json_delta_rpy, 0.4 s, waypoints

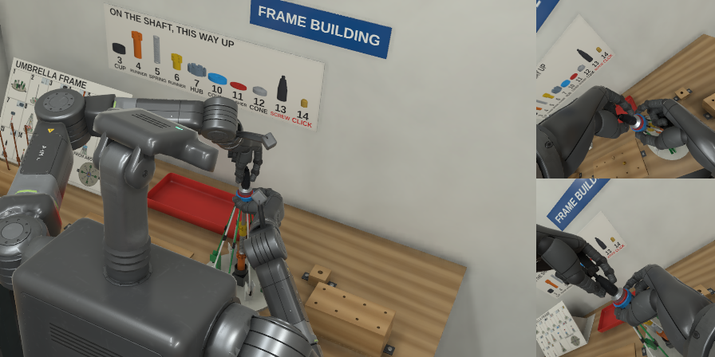R 547 74 281, 41 88 -26, 91 -42 0, 22, tips 16 21 124, 16 72 125, 6 45 62, -11 43 56, -22 42 51. L 548 80 332, -2 0 -100, -100 0 2, 0, tips 4 -38 124, 27 -57 125, 7 -45 69, -10 -41 61, -21 -40 56. Base. Camera -572 -457 1247, 74 32 -59, 44 -90 6

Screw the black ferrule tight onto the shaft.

{"right": {"position": {"x": 0.0, "y": -0.1, "z": 0.1}, "grip": 0.08, "thumb": {"thumb_x": 1.2, "thumb_y": 13.8, "thumb_z": -2.9}, "index": {"index_x": 1.0, "index_y": -13.7, "index_z": -3.0}, "middle": {"middle_x": 0.0, "middle_y": 0.0, "middle_z": -0.1}, "ring": {"ring_x": -0.2, "ring_y": 0.3, "ring_z": -0.4}, "little": {"little_x": 0.7, "little_y": -0.8, "little_z": 0.8}}, "left": {"position": {"x": 0.2, "y": 0.2, "z": -0.7}, "grip": 0.07, "thumb": {"thumb_x": 0.6, "thumb_y": 7.0, "thumb_z": 0.1}, "index": {"index_x": -1.3, "index_y": -6.8, "index_z": 0.0}, "middle": {"middle_x": -0.1, "middle_y": -0.1, "middle_z": -0.6}, "ring": {"ring_x": -0.1, "ring_y": 0.0, "ring_z": -1.0}, "little": {"little_x": -0.4, "little_y": -0.1, "little_z": -0.7}}}
